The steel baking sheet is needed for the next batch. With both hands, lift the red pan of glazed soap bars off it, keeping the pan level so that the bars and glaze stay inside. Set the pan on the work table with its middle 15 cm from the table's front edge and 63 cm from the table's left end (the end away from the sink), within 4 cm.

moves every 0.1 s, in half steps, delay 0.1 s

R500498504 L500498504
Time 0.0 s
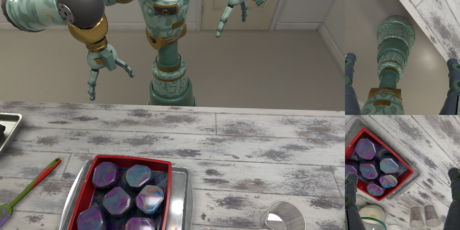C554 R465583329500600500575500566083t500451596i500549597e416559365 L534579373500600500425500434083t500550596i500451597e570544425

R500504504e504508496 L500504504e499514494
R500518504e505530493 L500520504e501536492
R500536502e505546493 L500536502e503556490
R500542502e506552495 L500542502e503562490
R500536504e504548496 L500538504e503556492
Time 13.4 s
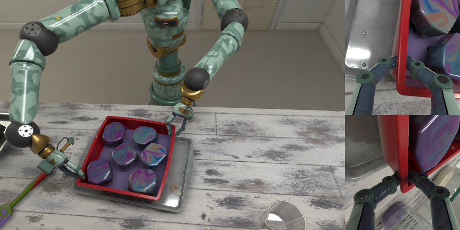C554 R434636297559573466576436494000t500497595i500505597e409581372 L494637330458570443412453507000t500505596i500495597e546598409

R500480504 L501480506
R500486504 L500486504
Rt500525479i500464460
hold
hold
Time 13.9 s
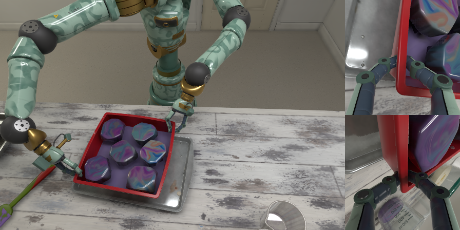C554 R434632297559573466576436494000t500497595i500505597e408581373 L495633330458570443412453507000t500505596i500495597e547596409

Li500535459
hold
hold
R501496506
hold
hold
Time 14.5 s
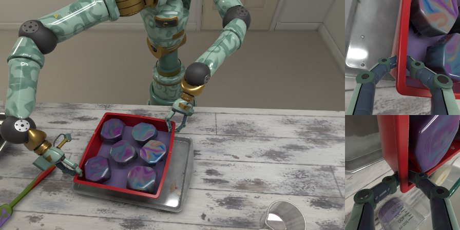C554 R434632297559573466576436494000t500497595i500505597e408581373 L495633330458570443412453507000t500505596i500495597e547596409

hold
R507492505 L507496507
R515492507 L515496509
R529494511500498498500 L529494511498500502500
R544494514 L542494514
R560494514i500465459 L558494518
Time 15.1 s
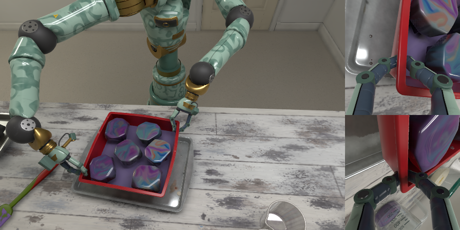C554 R439632298560573466576435495000t500497595i500505597e408581373 L499633331458570442412453507000t500505596i500495597e549596410

R572494517498498500500 L570494521498498502500
R584494518 L581496522
R590494519500498498500 L587496524500498500500
R592494519 L589494525500498500500
R592494519500498498500 L589494524t500473478
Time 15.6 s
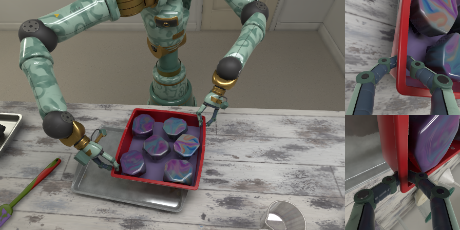C554 R462632302560573467576435496000t500497595i500505597e410579370 L522633336459570441412453505000t500505596i500495597e565597419

R592494519 L591496523500498502500
R592494519500498500500 L591496523
R592494519500496500500 L589494525500498502500
R592494519 L589496525
R592494521 L591496523498498500500
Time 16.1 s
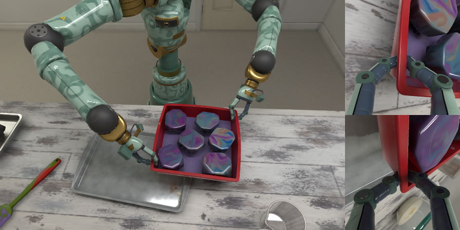C554 R485632305561573469576435498000t500497595i500505597e417578364 L543633340460570441412452504000t500505596i500495597e573597427

R590494519500498498500e556488460 L589496524498496500500
R588496520e561488462 L585496524
R582496518e565486464 L579498522500498502500
R570502517500498500500e563494470 L568502519
R560506514t500525480i500465458 L558506516
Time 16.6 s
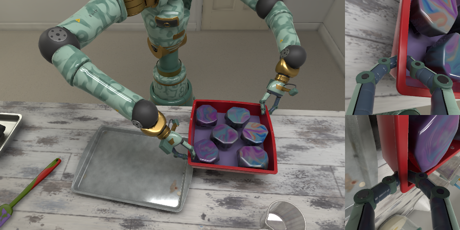C554 R508632309562573470576435500000t500497595i500505597e431575354 L566633345461570440412452502000t500505596i500495597e579598434

R548512513 L546512516500498500500
R537516510 L535516513
R525516510 L523518510
R515518509 L513518509
R505516506 L505516508
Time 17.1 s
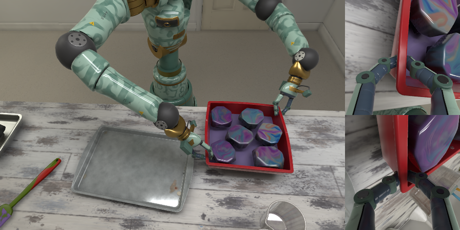C554 R519637310562573470576435500000t500497595i500505597e442576350 L577638347462570440412453501000t500505596i500495597e578599435

R501514506 L501514506
R499510506 L498510504
R499508506 L498506504i500535458
R500504504 L499502506
R500500504e504510500 L499500506
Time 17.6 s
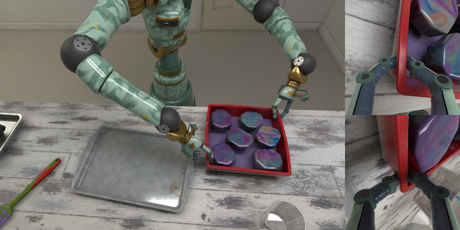C554 R519642310562573470576435500000t500497595i500505597e444578349 L577643347462570440412453501000t500505596i500495597e577601434

Re502512500
hold
hold
R501498506t500520486i500468470 L498500504t500478485i500531471
R501496506t500507497i500486493 L498498504t500492496i500513493
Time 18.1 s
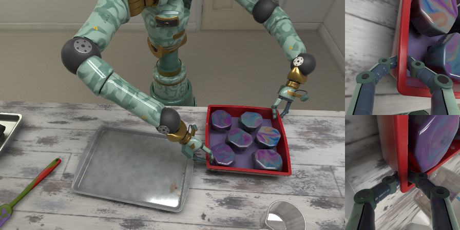C554 R519642310562573470576435500000t500497595i500505597e443579349 L577643347462570439412453501000t500505596i500496597e577601434

Rt500499500i500501500 L498496504t500501500i500499500
R501494506t500497500i500503500 Lt500503500i500497500
Rt500496500i500505500 L498494504t500505500i500495500
R498494504t500492499i500508499 L500494504t500508500i500491500
R496492504t500492500i500506500 L502492504t500506500
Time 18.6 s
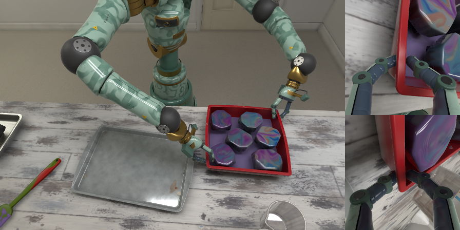C554 R519641310562572470576435500006t500492596i500509597e443579349 L577642347461570440412452501007t500509597i500492597e577601434

R492490505t500495500 L504486504t500503500i500495500
R486482503i500501500 L509476505i500499500
R478472504 L515468505
R474466505 L518464504
R474468505 L518464504
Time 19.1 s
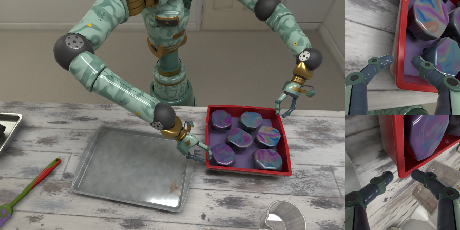C554 R516637310562573470576435500017t500486596i500513597e440578350 L580637347461570440412452501017t500514597i500486597e578599434

R484478504 L512474503
hold
hold
hold
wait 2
R498498502
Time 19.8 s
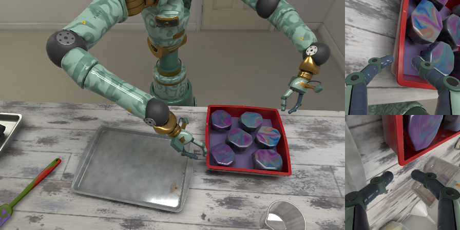C554 R513634310562572470576435500017t500486596i500513597e435577352 L582633347461570440412452501017t500514597i500487597e578597433

hold
hold
hold
R491488507502500504500t500488500i500512500 L503480508t500511500i500488500
R479478514505500510500t500476500i500524500 L507460511t500523500i500477500
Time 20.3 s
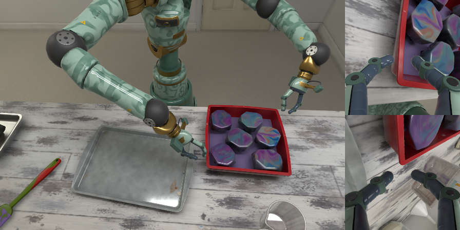C554 R512634310562573470576435500017t500486596i500513597e435577352 L582633347461570440412452501017t500514597i500487597e578597433

R463474532510500517500t500469500i500534500 L504440520t500531500i500466500
R447476549516500525500t500476500i500528499 L499430528t500524500i500472499
R436484561519502528500 L491432533
R434492567519502530500t500494500 L485440536t500507499
R434500569519502530500t500497500 L485454532
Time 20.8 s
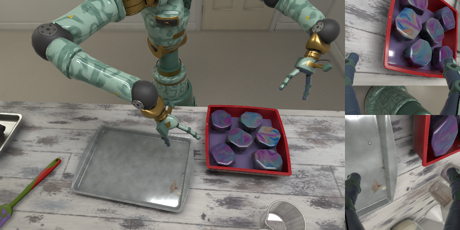C554 R499629321546586480587452492083t500452597i500548597e426575357 L582617353462570439412452501083t500547597i500452597e584591440

R434504569521500530500 L490468523
R437510570521500530500 L493482513
R439516570519502530500
R440524566519502530500
R444530562519502528500
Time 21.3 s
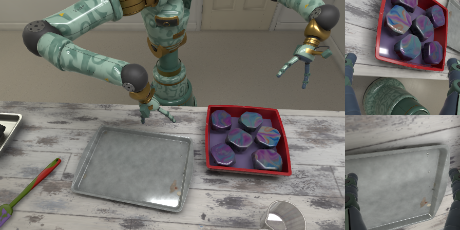C554 R482632339520598497597479484083t500450597i500549597e417577364 L580612356461570440412452501083t500550596i500451597e587588445

R457534550516502525500
R469536537514500519500
R484530522509500513500
R493520511505500508500
R498510504502500504500
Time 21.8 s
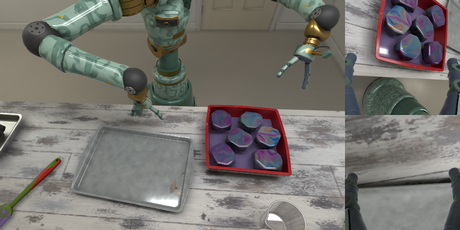C554 R473641349503600509598499482083t500450597i500549597e415578365 L580612356461570440412452501083t500550596i500451597e587588445

hold
hold
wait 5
R500510502
R500522500
R499530494
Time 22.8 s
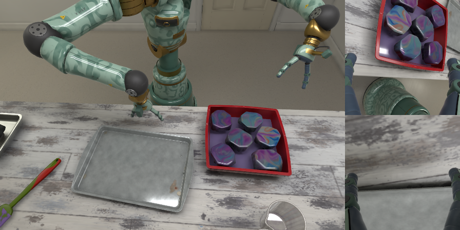C554 R473643349502599510598500482083t500450597i500549597e416578364 L580612356461570440412452501083t500550596i500451597e587588445

R497530488
R494524478498502500500
R495514470
R494504462500498500500
R494500456
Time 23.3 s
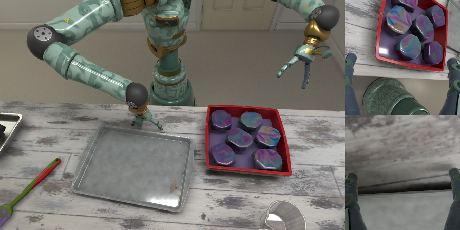C554 R472650344502600509598500481083t500450597i500549597e419579362 L580612356461570440412452501083t500550596i500451597e587588445

R492498435500494500500
R489498413498492500500
R489498409498492500500
R490498421500494500500
R493498444500496500500t500501499
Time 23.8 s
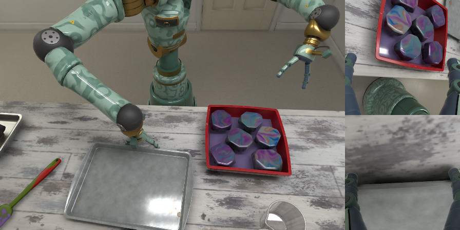C554 R470650325501600510599500487083t500450597i500549597e425579357 L580612356461570440412452501083t500550596i500451597e587588445

R495496470
R500484498
R504470520
R506448538t500499500
R507426548
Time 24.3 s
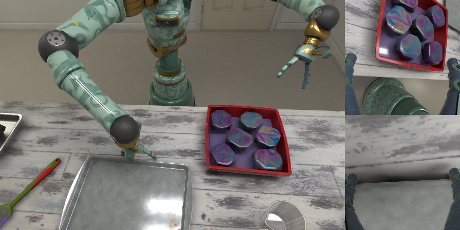C554 R469647318501600510599500488083t500451596i500549597e428578356 L580612356461570440412452501083t500550596i500451597e587588445

R509410549
R508408545
R505422536
R505442526
R502468516
